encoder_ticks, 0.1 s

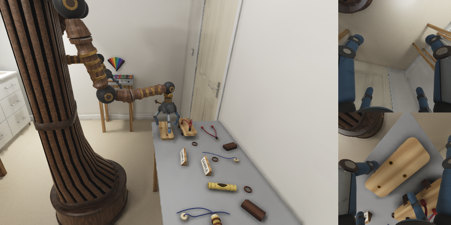R joints -8 9 -3 85 0 -94 23, 602 -146 75, 0 0 -100, 98 -21 0, 115, tips 0 -67 179, 146 0 158, 0 67 179, -146 0 158. L joints -8 -51 21 140 2 -76 -32, 239 425 189, 23 25 -94, -87 48 -8, 195, tips 0 110 179, 110 0 179, 0 -110 179, -110 0 179. Torso joints 605. Base. Camera 175 -1236 757, 34 83 -45, 94 -35 6
1957,2155,2019,3014,2053,975,2305,115,0,-67,179,146,0,158,0,67,179,-146,0,158,1953,1469,2290,3636,2076,1183,1685,195,0,110,179,110,0,179,0,-110,179,-110,0,179,605,0,0,2048

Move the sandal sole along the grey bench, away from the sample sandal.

1956,2156,2019,3010,2053,979,2306,115,0,-67,179,146,0,158,0,68,178,-146,0,158,1953,1470,2290,3636,2076,1182,1685,195,0,110,179,110,0,179,0,-110,179,-110,0,179,605,0,0,2048
